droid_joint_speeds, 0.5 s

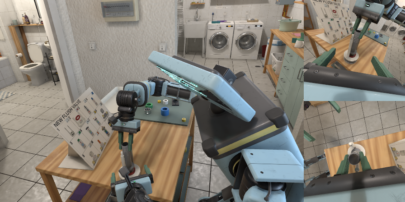R joints 127 26 -79 100 -82 82 0, 507 -20 984, 8 35 -93, 97 -25 -1, 31. L joints 124 68 -99 127 -45 18 -50, 468 114 978, 28 -91 -30, -95 -30 2, 110. Torso joints 339. Base. Camera 327 641 1553, 7 -88 -47, -100 -5 -6

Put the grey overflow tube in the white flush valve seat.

[-0.04, 0.01, -0.02, 0.02, -0.04, -0.03, 0.00, 0.82, 0.00, 0.00, 0.00, 0.00, 0.00, 0.00, 0.00, 0.00, 0.000, 0.000, 0.000, 0.000]
